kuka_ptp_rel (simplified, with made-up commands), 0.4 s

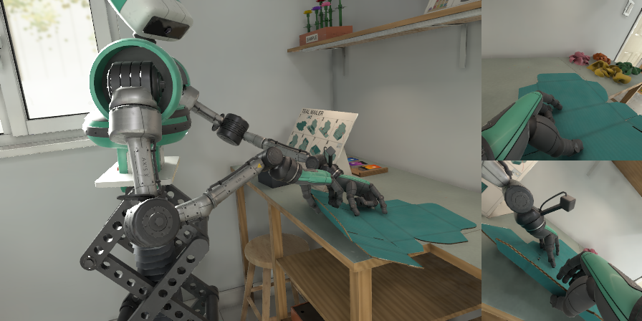R joints 1 25 -25 121 -4 -57 31, 466 -119 66, 30 5 -95, 94 13 31, 28, tips 15 22 125, 21 65 125, 4 66 125, -12 65 122, -28 67 110. L joints 54 12 -72 55 60 -18 51, 605 -84 14, -1 -72 -69, -100 1 0, 45, tips 28 -7 125, 18 -91 126, 6 -44 73, -10 -41 65, -22 -39 59. Torso joints 288. Base. Camera 180 -1002 422, 7 97 -23, 99 -9 -9

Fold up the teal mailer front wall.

R: PTP_REL {A1 -0.31, A2 -1.66, A3 0.32, A4 -5.82, A5 -4.86, A6 10.43, A7 2.03}
R: GRIP(31.8)
R: SET_thumb({thumb_x -0.4, thumb_y 3.1, thumb_z -0.1})
L: PTP_REL {A1 -0.04, A2 0.14, A3 0.02, A4 0.18, A5 -0.06, A6 0.00, A7 0.08}
L: GRIP(53.4)
